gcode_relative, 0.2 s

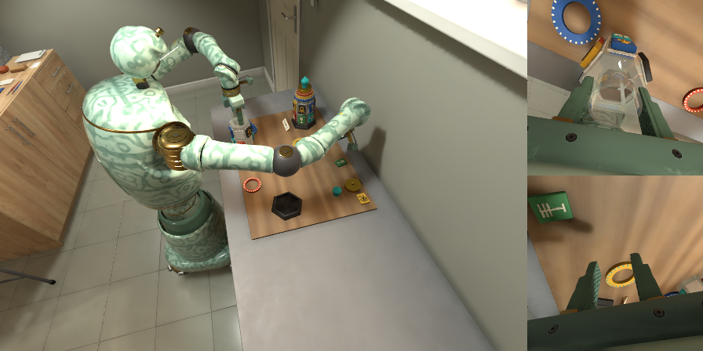R 580 -383 96, -14 37 -92, -98 6 17, 38. L 384 -74 168, 0 0 -100, -19 -98 0, 52. Base. Camera 45 -826 787, 30 55 -78, 80 -59 -11

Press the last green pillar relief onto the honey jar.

T1 G91 G1 X16.2 Y-20.3 Z-5.0 A-7.7 B3.4 C-19.8 S37.7
T2 G91 G1 X0.0 Y0.0 Z0.0 A0.0 B0.0 C0.0 S41.5
